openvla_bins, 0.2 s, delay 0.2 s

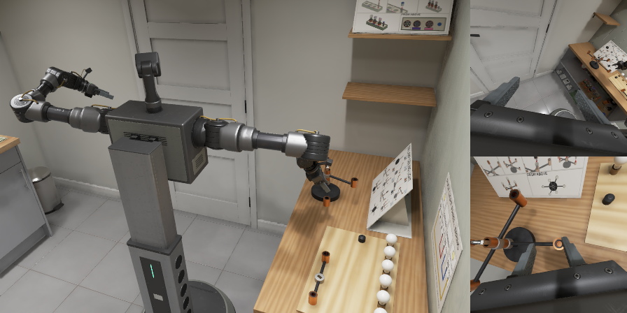R 426 136 1738, 58 63 51, 2 62 -79, 51. L -674 -327 1975, 79 27 55, 48 30 -83, 110. Base. Camera 1186, -5 -86 -50

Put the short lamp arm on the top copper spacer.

127 154 96 139 158 146 119 128 128 128 128 128 128 255 128 128 128
